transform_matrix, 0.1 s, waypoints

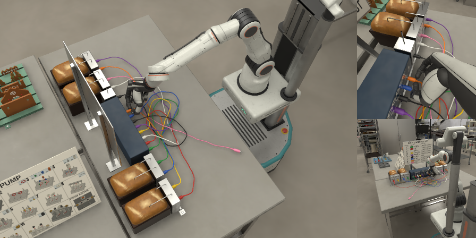R 730 -93 43, 44 35 -83, -4 -91 -41, 5, tips 24 48 155, 27 83 157, 9 64 90, -14 61 80, -31 59 72. Base. Camera 1070 799 1583, -29 -42 -86, -86 51 4
matrix: 0.897 -0.042 0.441 0.730 -0.214 -0.912 0.350 -0.093 0.388 -0.408 -0.827 0.043; gripper: 0.005; thumb: 0.024 0.048 0.155; index: 0.027 0.083 0.157; middle: 0.009 0.064 0.090; ring: -0.014 0.061 0.080; little: -0.031 0.059 0.072
base: 0.000 0.000 0.000

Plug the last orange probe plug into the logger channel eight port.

matrix: 0.895 -0.042 0.445 0.727 -0.216 -0.912 0.348 -0.093 0.391 -0.407 -0.825 0.042; gripper: 0.009; thumb: 0.025 0.045 0.155; index: 0.027 0.087 0.157; middle: 0.009 0.063 0.101; ring: -0.014 0.058 0.086; little: -0.030 0.055 0.080
